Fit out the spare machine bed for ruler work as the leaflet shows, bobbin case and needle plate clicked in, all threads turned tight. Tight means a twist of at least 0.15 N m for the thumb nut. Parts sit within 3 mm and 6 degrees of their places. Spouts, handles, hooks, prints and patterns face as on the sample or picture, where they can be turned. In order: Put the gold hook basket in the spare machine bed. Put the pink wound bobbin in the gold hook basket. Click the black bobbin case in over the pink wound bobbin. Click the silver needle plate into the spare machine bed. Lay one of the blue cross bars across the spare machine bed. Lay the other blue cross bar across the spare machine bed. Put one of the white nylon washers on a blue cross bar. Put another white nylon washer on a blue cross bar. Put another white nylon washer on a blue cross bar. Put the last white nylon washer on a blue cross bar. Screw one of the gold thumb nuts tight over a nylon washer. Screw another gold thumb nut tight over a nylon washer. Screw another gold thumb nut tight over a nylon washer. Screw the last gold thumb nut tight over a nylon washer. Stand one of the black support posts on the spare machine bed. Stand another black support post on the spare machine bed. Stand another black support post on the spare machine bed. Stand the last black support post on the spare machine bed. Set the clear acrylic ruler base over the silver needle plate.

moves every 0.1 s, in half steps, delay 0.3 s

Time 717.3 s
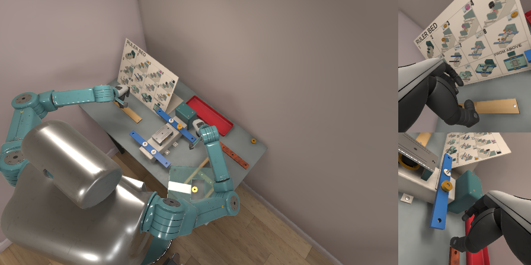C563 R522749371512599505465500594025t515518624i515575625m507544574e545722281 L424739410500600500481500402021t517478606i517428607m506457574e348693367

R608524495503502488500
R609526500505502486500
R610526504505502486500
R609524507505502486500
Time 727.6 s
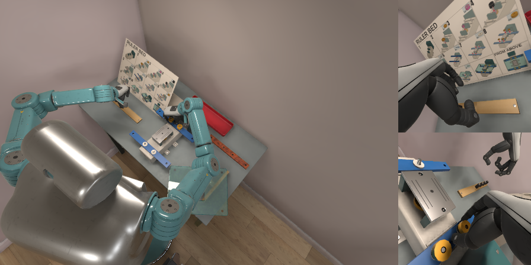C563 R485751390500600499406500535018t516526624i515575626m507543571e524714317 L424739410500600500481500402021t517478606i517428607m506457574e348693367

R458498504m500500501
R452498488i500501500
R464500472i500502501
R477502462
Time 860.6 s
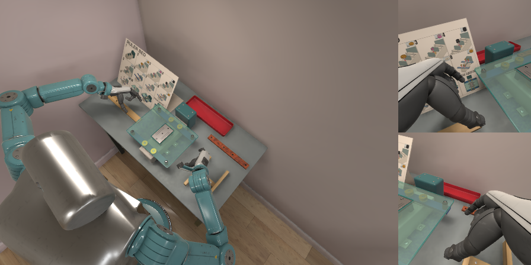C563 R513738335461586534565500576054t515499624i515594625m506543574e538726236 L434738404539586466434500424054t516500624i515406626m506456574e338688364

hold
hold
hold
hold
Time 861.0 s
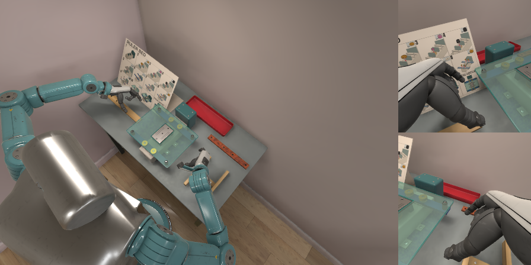C563 R513738335461586534565500576054t515499624i515594625m506543574e538726236 L434738404539586466434500424054t516500624i515406626m506456574e338688365

hold
hold
hold
hold
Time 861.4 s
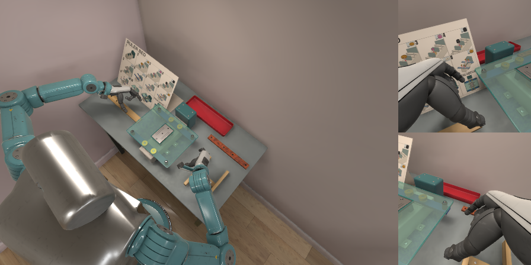C563 R513738335461586534565500576054t515499624i515594625m506543574e538726236 L434738404539586466434500424054t516500624i515406626m506456574e338688364

hold
hold
hold
hold
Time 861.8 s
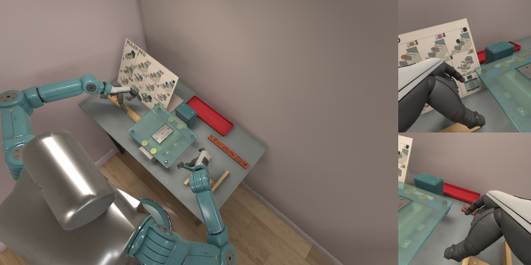C563 R513738335461586534565500576054t515499624i515594625m506543574e538726236 L434738404539586466434500424054t516500624i515406626m506456574e338688364

done
